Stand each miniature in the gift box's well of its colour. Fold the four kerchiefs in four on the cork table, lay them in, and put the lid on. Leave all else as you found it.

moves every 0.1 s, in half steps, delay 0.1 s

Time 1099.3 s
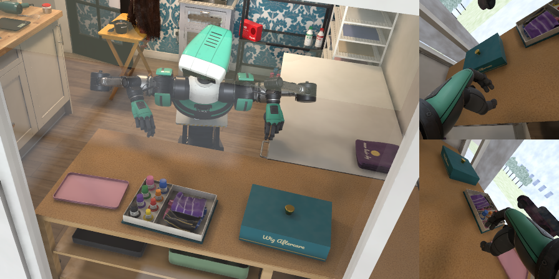C536 R448751609509598481541479411037t515521625i524573625m507573625r490540566l479539560e384744699 L576749607500600500497500600024t515473624i524434625m506434625r490460566l478461559e635738681

B502498422
B502497426
B501497434
B501498445
B501499459
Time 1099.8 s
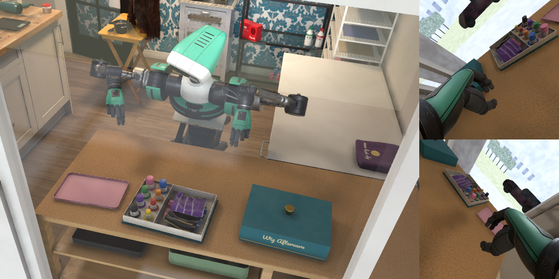C536 R417751628504598479517479404037t515521625i524573625m507573625r490540566l479539560e378744732 L540749594500600500523500597024t515473624i524434625m506434625r490460566l478461559e616738651

B501499475
hold
hold
hold
L515500487t500505500i500495500m500496500
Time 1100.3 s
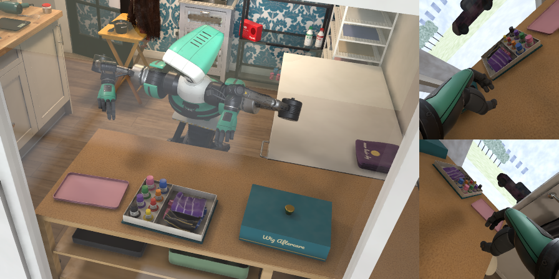C536 R408751636502598479510479403037t515521625i524573625m507573625r490540566l479539560e378744743 L528749592500600500530500595024t515473624i524434625m506434625r490460566l478461559e608738643

L529500471500498500500t500510500i500490500m500490500
L547502452500496500500t500515500i500485500m500485500
L559502442498494501500t500515500i500486500m500485500
L565502436498494501500
L565502436498494501500m500496500
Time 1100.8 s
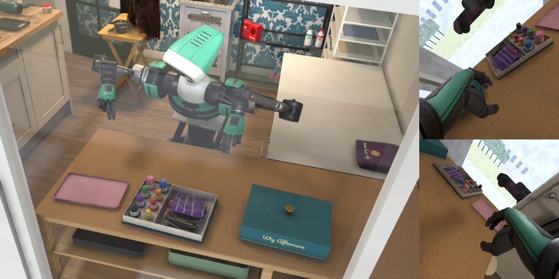C536 R408751636502598479510479403037t515521625i524573625m507573625r490540566l479539560e377744743 L536749584500600500528500596053t515487624i524419626m506419625r490460566l478461559e610740644

L565502436498494501500
L565502436498494501500
L565500434496494501500
L565502434496494499500
L565500436496494499500
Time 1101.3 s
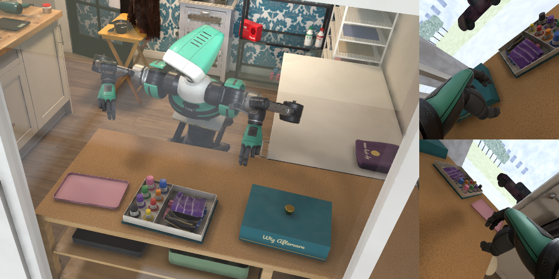C536 R408751636502598479510479403037t515521625i524573625m507573625r490540566l479539560e377744743 L553750567499600499524501597062t515492624i524415626m506415625r490460566l478461559e611743645

L565502436498494499500
L565500436498494501500e489488491
L565502436498494501500
L565500436496494501500
L563508435498492499500
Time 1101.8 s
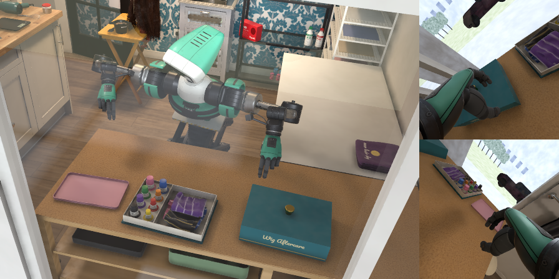C536 R408751636502598479510479403037t515521625i524573625m507573625r490540566l479539560e378744743 L569750551499600498519502598062t515492624i524415626m506415625r490460566l478461559e609741643

L560514432498488499500
L554522431499486498500
L550530432500482500500
L546534433500480500500
L543534436499480498500
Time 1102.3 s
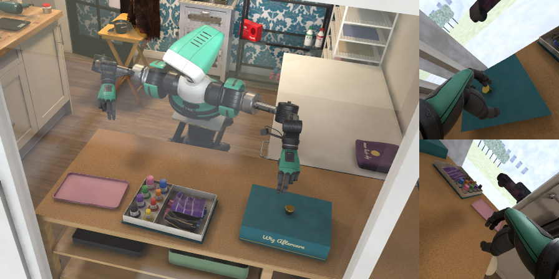C536 R408751636502598479510479403037t515521625i524573625m507573625r490540566l479539560e378744743 L583754534499600498509502600062t515492624i524415626m506415625r490460566l478461559e603739636

L536530444499482498500e455490467
L526522458499486498500e461490471
L519514470498490499500e471492479
L508506483
hold
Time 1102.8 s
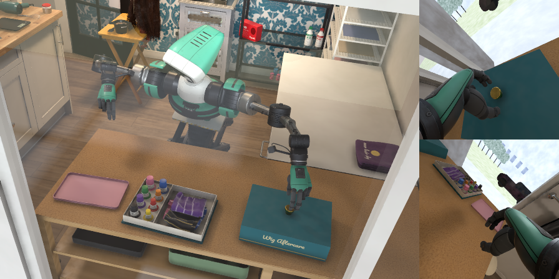C536 R408751636502598479510479403037t515521625i524573625m507573625r490540566l479539560e378744743 L592761522500600499496501600062t515492624i524415626m506415625r490460566l478461559e593737628

hold
L501500502500500500500
hold
L500504500t500494500i500505500m500505500
L499510496
L498520494m500505500
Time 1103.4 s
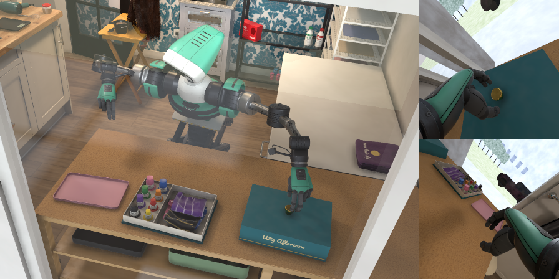C536 R408751636502598479510479403037t515521625i524573625m507573625r490540566l479539560e378743743 L592762521500600498495502600057t515489624i524418626m506417625r490460566l478461559e592737627

L496528495t500495500i500502500
L497534497502500499500t500499500
L499534498t500496500i500503500m500502500
L499530498t499501500i499500500m500500501
L500522500i500499500m500499500
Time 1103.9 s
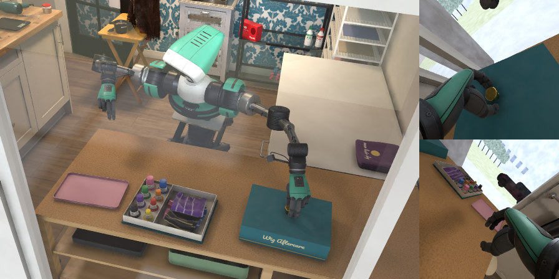C536 R408751636502598479510479403037t515521625i524573625m507573625r490540566l479539560e378744743 L591770520500600499495501600047t516484624i524422626m506421625r490460566l478461559e592739627

L500512500m500499500
L500504500t500501500
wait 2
Lt500495500i500505500m500505500
hold
Li500505500m500505500
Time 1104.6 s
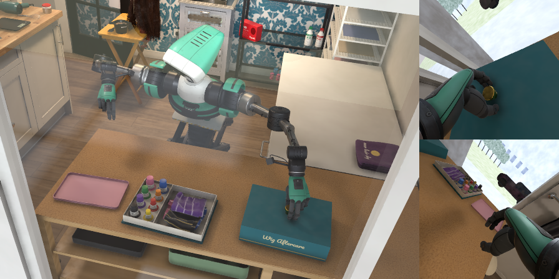C536 R408751636502598479510479403037t515521625i524573625m507573625r490540566l479539560e378743743 L591772519500600499495501600049t515485624i524422626m506421625r490460566l478461559e593741627

Lt500495500i500506500m500505500
Li500506500m500505500
Lt500495500i500506500m500505500
Lt500495500i500506500m500505500
Lt500494500i500506500m500505500
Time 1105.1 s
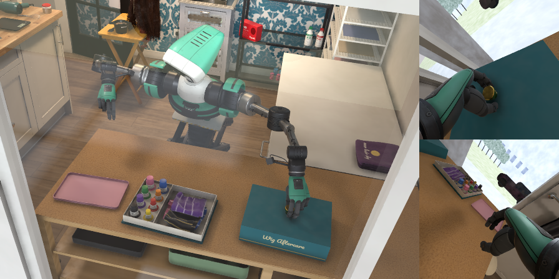C536 R408751636502598479510479403037t515521625i524573625m507573625r490540566l479539560e378743743 L591772520500600499495501600035t515480625i524431626m506430625r490460566l478461559e593740627

Lt500494500i500506500m500505500
Lt500493500i500501500m500505500
Lt500493500m500505500
Lt500493499m500505500
Lt500492499m500500499
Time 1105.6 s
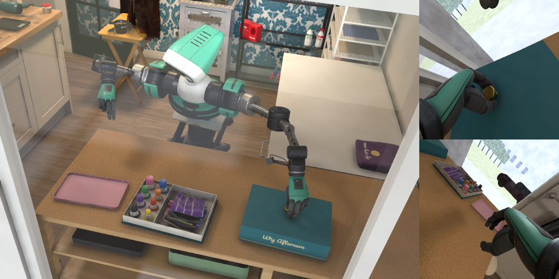C536 R408751636502598479510479403037t515521625i524573625m507573625r490540566l479539560e378743743 L591772519500600499495501600023t515474625i524435626m506437626r490460566l478461559e593740627

Lt501485496i499509498m500507497r500500499l501500499
Lt503473490i498516495m499513494r500500497l501500497
Lt505463483i497521492m499519491
Lt504465484r500500497l500500497
Lr500500497l500500498
Lr500500497l501499498
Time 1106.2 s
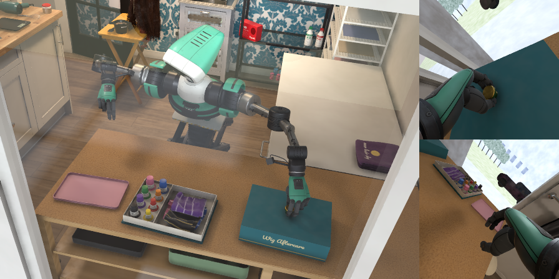C536 R408751636502598479510479403037t515521625i524573625m507573625r490540566l479539560e378744743 L591772519500600499495501600016t516469624i526437625m507439625r490460562l479460556e593741627

Lr500500497l501499498
hold
L500500500r500499497l500500498
L500496500
L498490501
L498482501i495520492r499499499l500499499
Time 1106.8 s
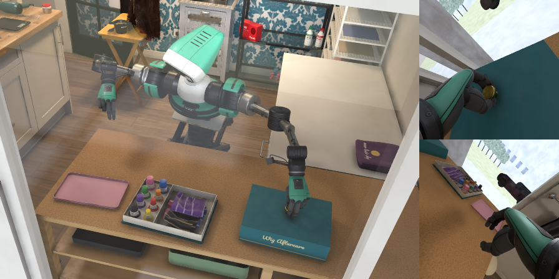C536 R408751636502598479510479403037t515521625i524573625m507573625r490540566l479539560e378744743 L591772519500600498495502600016t516469624i526437625m507439625r491459558l479460552e593741627

L496474501
L497472503
L497472503m498518491r500499499l500499499
L500474500
L498474501
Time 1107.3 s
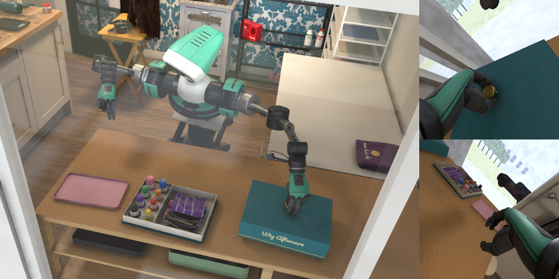C536 R408751636502598479510479403037t515521625i524573625m507573625r490540566l479539560e378743743 L591767520500600499495501600016t515469624i525436625m506439625r490459557l478458551e592739626

L496476501
L498478501
L498482501
L498488501
hold
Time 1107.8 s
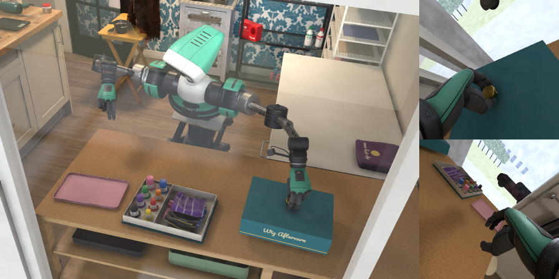C536 R408751636502598479510479403037t515521625i524573625m507573625r490540566l479539560e378743743 L590761519500600499495501600015t515468624i525436625m504440625r490458556l478458551e589736625

L501496502
Lt504467486i495522492r500499499
hold
hold
L500498500
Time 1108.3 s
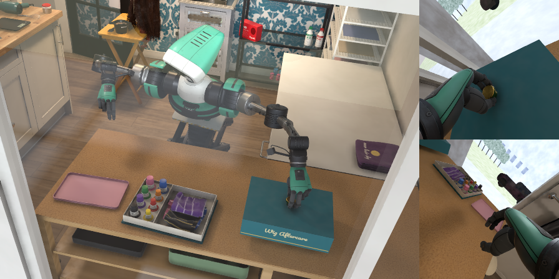C536 R408751636502598479510479403037t515521625i524573625m507573625r490540566l479539560e378743743 L590761520500600499495501600015t516468624i523435626m504441625r490457556l478458551e589736625

L498496501t501468486i497523491
L488490503
L475482507498502501500
L461474511
L452468513499502502500
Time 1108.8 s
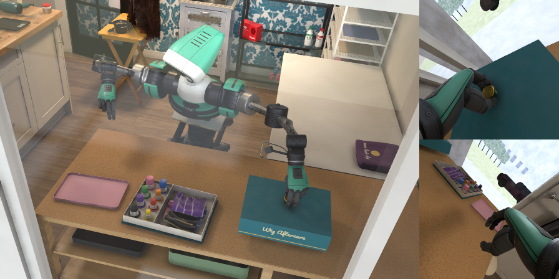C536 R408751636502598479510479403037t515521625i524573625m507573625r490540566l479539560e378743743 L587759520500600498496502600015t516468624i524435626m504441625r490457555l478458551e590736626

L446468515499502502500e504482505
L446470515
L444472514498504501500t500468486i497523491
L441476512
L439482511
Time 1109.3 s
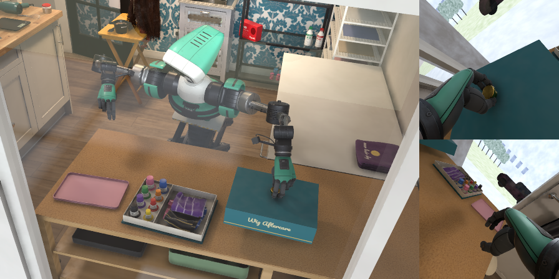C536 R408751636502598479510479403037t515521625i524573625m507573625r490540566l479539560e377744743 L574752523499600497498503600015t515468624i524436626m504441625r490457555l478458551e591733627

L436486509
L436490509500502500500
L436492509
L437492511
L436490509500502500500
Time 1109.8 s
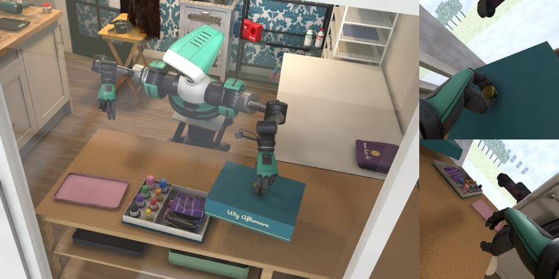C536 R408751636502598479510479403037t515521625i524573625m507573625r490540566l479539560e377744743 L558749526499600497499503600015t513468623i525436626m504440625r490457555l478458551e588732626

L436490509
L436492509e480486495
L436494509501502502500
L436494509
L436496509
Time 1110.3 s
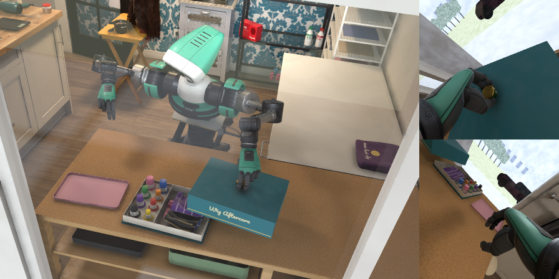C536 R408751636502598479510479403037t515521625i524573625m507573625r490540566l479539560e377744743 L542748528499600497500503600015t513468623i525436626m504440625r490457555l478458551e584729624

L438496509t503469487i495523491m501517491
L438498509
L436498509
L436498509e469488494
L436498507
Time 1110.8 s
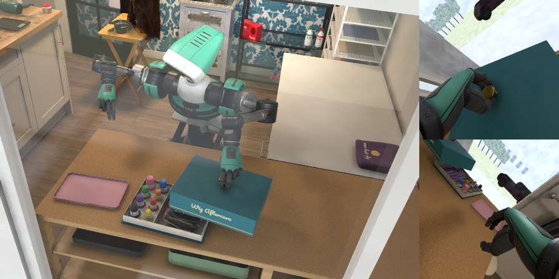C536 R408751636502598479510479403037t515521625i524573625m507573625r490540566l479539560e377744743 L526748530498600497500503600015t514468623i525436626m504440625r490457555l478458551e577728622

L438498507
L436500509
L436498509
L436498509t503469487i495524490
L438500509
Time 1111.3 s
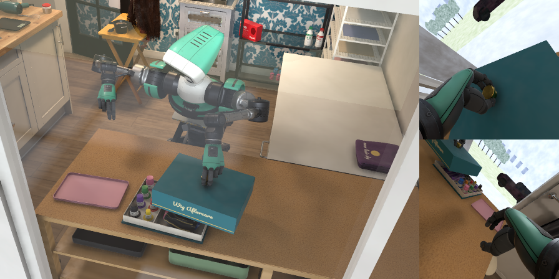C536 R408751636502598479510479403037t515521625i524573625m507573625r490540566l479539560e377744743 L510748532498600497500503600015t514468623i525436626m505440625r490457555l478458551e567726620

L438500509
L436500507e449488497
L436498507498500499500
L436498509
L438498509
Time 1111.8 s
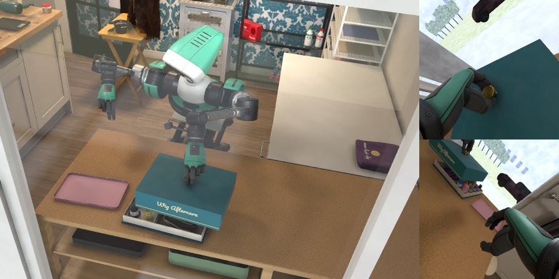C536 R408751636502598479510479403037t515521625i524573625m507573625r490540566l479539560e377744743 L494748534499600496500504600015t515468624i522435626m504440625r490457555l478458551e556724618

L444500507
L450498508t500469487
L462498506
L474498505
L488498501
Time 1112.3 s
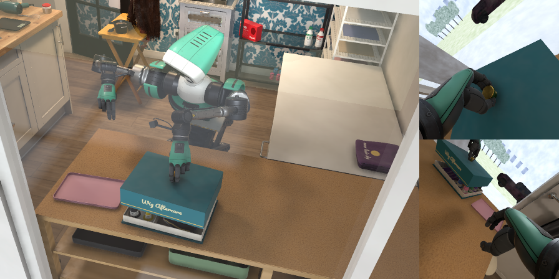C536 R408751636502598479510479403037t515521625i524573625m507573625r490540566l479539560e377744743 L482749536499600496500504600015t515468624i522435626m504440625r490457555l478458551e544724619

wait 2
L501498502
hold
L501500502
L502504501500498500500t499469487
L501512504499496498500
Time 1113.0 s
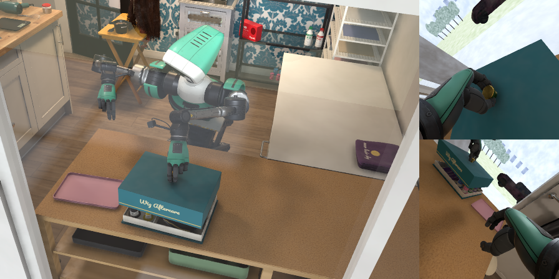C536 R408751636502598479510479403037t515521625i524573625m507573625r490540566l479539560e377744743 L480749536499600496500504600015t515468624i522435626m504440625r490457555l478458551e542725619

L501518504499494496500
L501522504
L501522504
L501522502
L501522502
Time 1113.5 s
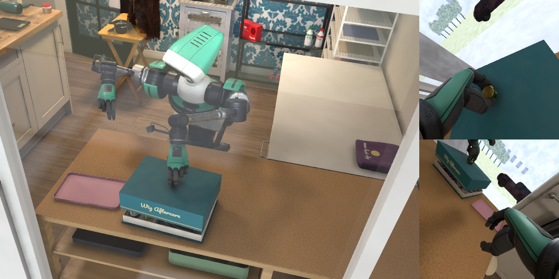C536 R408751636502598479510479403037t515521625i524573625m507573625r490540566l479539560e377744743 L481754537501600496498504600015t514468624i522436626m504440625r490457555l478458551e544726618

L501522502
L501520502e505502496
L501514502e501498498
L501508502
L501506502
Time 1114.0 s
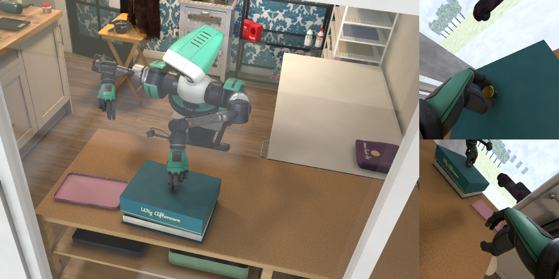C536 R408751636502598479510479403037t515521625i524573625m507573625r490540566l479539560e378743743 L481760537501600496498504600015t514468624i522436626m504440625r490457555l478458551e546727617

hold
hold
Lt499470488m501518490
hold
Lm500517491
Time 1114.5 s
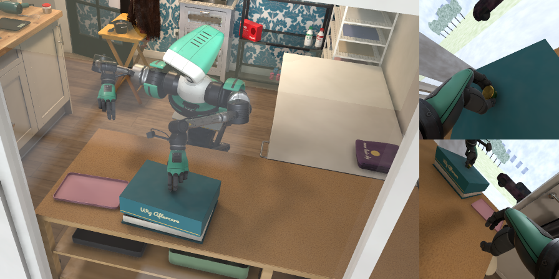C536 R408751636502598479510479403037t515521625i524573625m507573625r490540566l479539560e378744743 L481760537501600496498504600016t514469624i522436626m507440625r490457555l478458551e546728617

Lm497515492
Lt501468487i498523491
hold
Lm498516491
hold
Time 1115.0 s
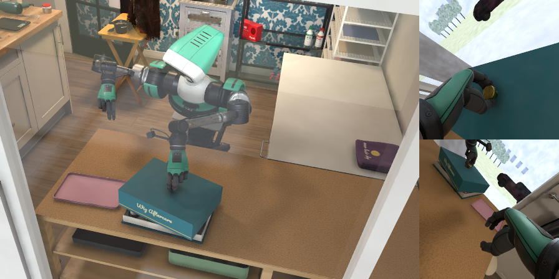C536 R408751636502598479510479403037t515521625i524573625m507573625r490540566l479539560e378744743 L481760536501600495497505600015t512469624i526437625m507440625r490457555l478458551e546728617

Lt503469487i494523490
hold
L501498502502500499500
L501496502502498499500t504468487m499513493
L501496502502494499500
L501496502501492498500i492524489m499512494
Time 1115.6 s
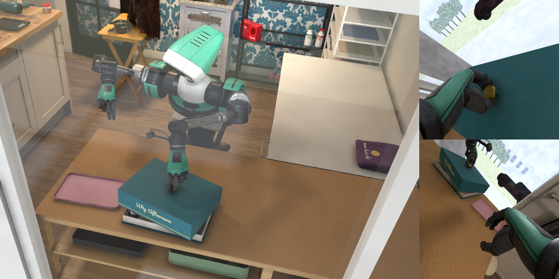C536 R408751636502598479510479403037t515521625i524573625m507573625r490540566l479539560e378744743 L481760536501600496495504600013t512469624i528438625m506443623r490457555l478458551e545728617

L501498502501490498500
L501498502499490498500
L501496502500490500500t506468487
L502496499502490499500
L502496499501488498500t508468487i491525488
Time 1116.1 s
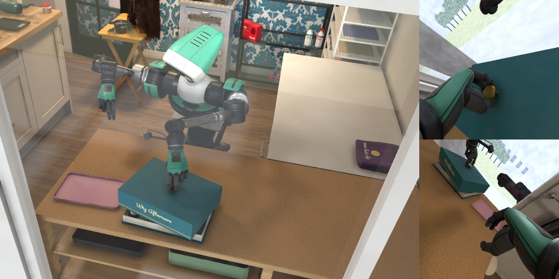C536 R408751636502598479510479403037t515521625i524573625m507573625r490540566l479539560e378744743 L481760537502600496487504599012t511469623i528438625m506444623r490457555l478458551e542727618

L500498500501488498500
L500496500499490498500
L502496499499490498500t509468487m500510495
L501496502499492498500
L501498502500494500500
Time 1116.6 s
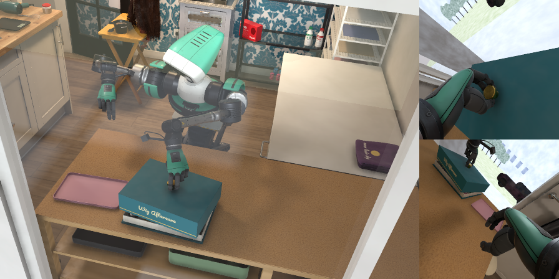C536 R408751636502598479510479403037t515521625i524573625m507573625r490540566l479539560e378744743 L481760536504600497477504597012t512469624i529438625m507444623r490457555l478458551e538728618

L500498500500496500500t509468487
L500498500
Lt510468487m499509496
hold
hold
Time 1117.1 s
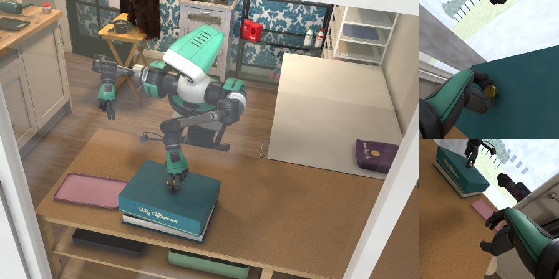C536 R408751636502598479510479403037t515521625i524573625m507573625r490540566l479539560e378744743 L481760536504600497475504597013t513469624i529438625m507444624r490457555l478458551e536728619

L501500502t510467486i491526488
L502502501
L502504501500498500500
L502504501t506468486i496525489m500507496
L502506501
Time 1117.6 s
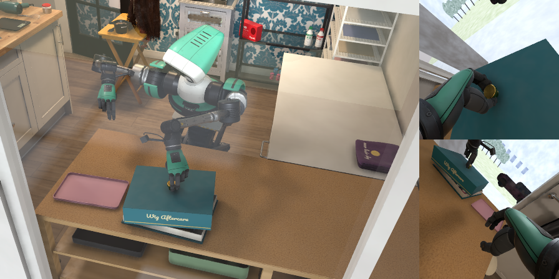C536 R408751636502598479510479403037t515521625i524573625m507573625r490540566l479539560e378744743 L481761536504600498474503597013t518469624i523435626m506446623r490457555l478458551e537728618

L502508501t503468487i496527489m500506497
L502506501i495528488m499506497
hold
L502502501t503469487i495526489
Lt503469487i501525490m500507496
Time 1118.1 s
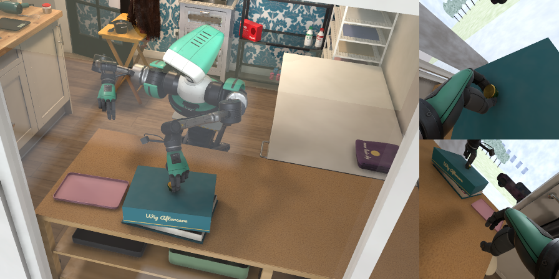C536 R408751636502598479510479403037t515521625i524573625m507573625r490540566l479539560e378744743 L482762537504600497474504597013t518468624i519435625m506445624r490457555l478458551e538728618

hold
L498502501501500498500t498469487i494526489m500503499
hold
Li499525490
Lt499470488m500504497
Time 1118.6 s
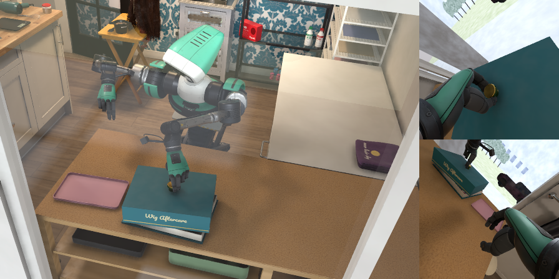C536 R408751636502598479510479403037t515521625i524573625m507573625r490540566l479539560e378744743 L482762537504600498474503597011t519467623i516435625m505447623r490457555l478458551e537728618

Lt498484495i502513497m500502499
Lt498500500i497501500m499500500
Lt498501500i496499500m500499501
Lt499502500i497499500m500498500
Lt499502500i498499500m500497500
Lt499503500i499498500m500496500r500500501
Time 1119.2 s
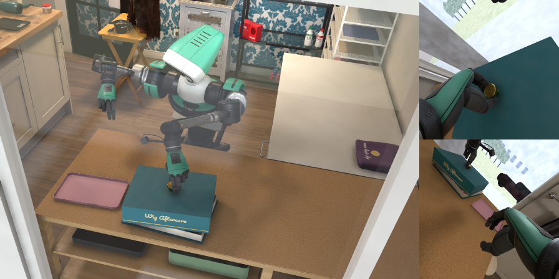C536 R408751636502598479510479403037t515521625i524573625m507573625r490540566l479539560e377744743 L482762537505600498474503596014t519469623i517432625m505446623r490457555l478458551e537728618

Lt498511501i501490500m501483502r500501502l500501501
Lt496518500i501483499m501479501r500502506l501503503
Lt496519500i505483499m501480501r500501504l501502506
Lt496516500i505495500m501490501r500501507l500501504
Lt497511500i504504500m501497501l500500502
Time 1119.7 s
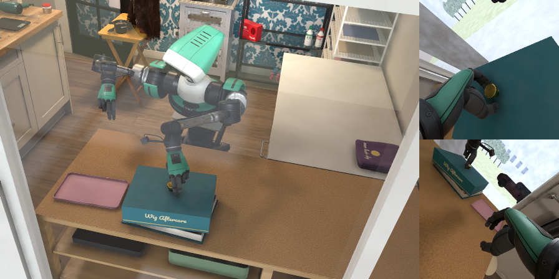C536 R408751636502598479510479403037t515521625i524573625m507573625r490540566l479539560e378744743 L482762537505600498474503596051t516485623i520414625m506424624r490459561l479460555e537728618

Li502507501r500501504l500500502
Lt498503500i501506500
Lt499500501
Lt499498501l500500502
Lt501491501i500503500m500503500
Lt502481498i499507499m500508498r500499498l501500499
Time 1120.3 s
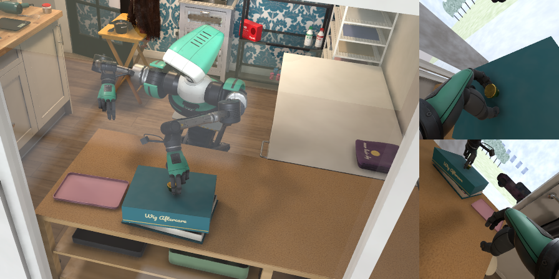C536 R408751636502598479510479403037t515521625i524573625m507573625r490540566l479539560e378744743 L482762537505600498474503596053t514490624i524422625m506422625r490460566l478460558e537728618

Lt503471495i499511498m499512497r500500497l501500497
Lt501499500i500497501m500497501r500500501l500501501
Lt500511502i501493501l500500502
Lt499518503i501491502l500500502
Lt500514501m500497500
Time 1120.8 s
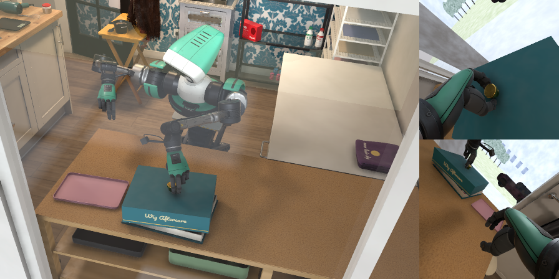C536 R408751636502598479510479403037t515521625i524573625m507573625r490540566l479539560e378744743 L482762537505600498474503596036t515476624i523425625m506426625r490460565l479461559e537728618

Li500499500
Lt500508500
Li500501499
Lt500504500
Lt500502500
hold
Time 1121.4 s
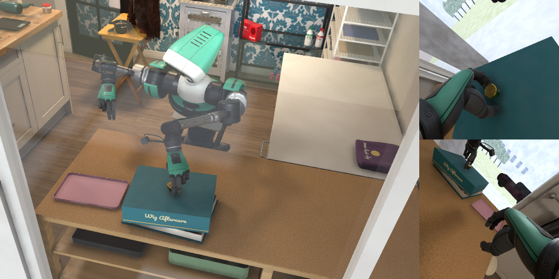C536 R408751636502598479510479403037t515521625i524573625m507573625r490540566l479539560e378744743 L482762537505600498474503596049t515487624i524423625m506423625r490460566l479461559e537728618

Lt500501500
Lt500500501
Lt500499500
hold
Lt500498500
Lt501497500i500502500m500503500
L497502497499502502500t501495500i500504500m500505500
L493500496499504504500t500494500
L492498494502506506500i500503500
L492496494502506506500t501495500
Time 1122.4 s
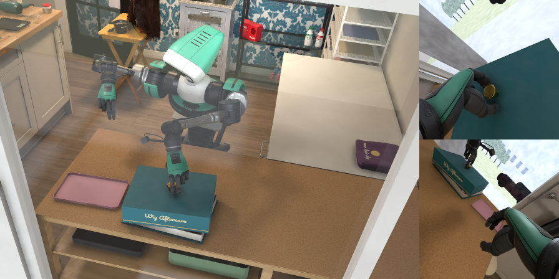C536 R408751636502598479510479403037t515521625i524573625m507573625r490540566l479539560e378744743 L481762536503600498476502597041t514483624i524427625m506427625r490460566l479461559e537729618

Lt501495499i500502500m500503499
Lt501488498i500506500m500506499r500500497l500500498
Lt501484497i499508499m500508498
L500498500501500502500t500503501i500498501m500497501r500500501l500500501
Lr500500502
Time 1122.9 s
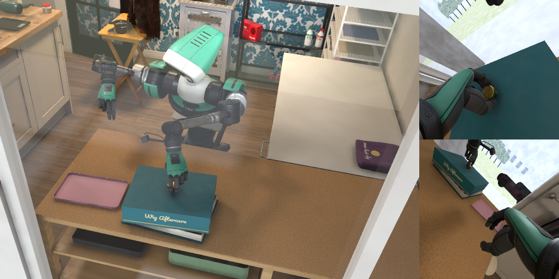C536 R408751636502598479510479403037t515521625i524573625m507573625r490540566l479539560e378744743 L480761536501600499478501597022t515471623i523432625m506434624r490460564l479461558e537729618

Lt500510501i501495500
Lt500501500i500506500m500504500
Li500506500
Lt500498500m500505500
Li500501499m500505500
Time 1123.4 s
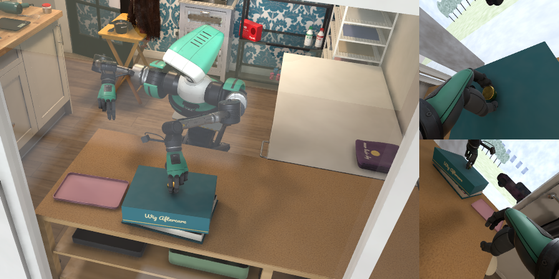C536 R408751636502598479510479403037t515521625i524573625m507573625r490540566l479539560e378744743 L480761536500600499478501597030t515478624i524433626m506432625r490460566l478461560e537729618

Lm500505500
Lm500505500
Lt500497499i500501500m500501499
Lt500492499i500503500m500502499r500500499l500500499
Lt500488498i499505499m500504498r500500497l501500497
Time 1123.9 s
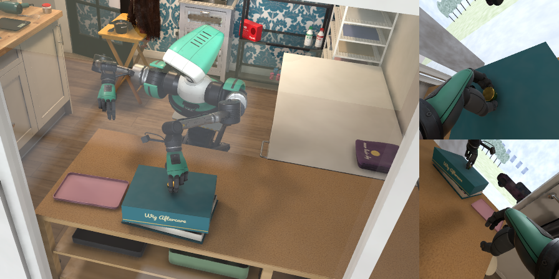C536 R408751636502598479510479403037t515521625i524573625m507573625r490540566l479539560e378744743 L480761536500600499478501597026t515476624i524434625m506437625r490460566l478461560e537729618

Lt500491498
Li499504499m500505498r500500497l501499497
Lt500494499r500500497l501500498
Ll500500498
Lt501493499r500500497l500500498
Lt501492498l500500498
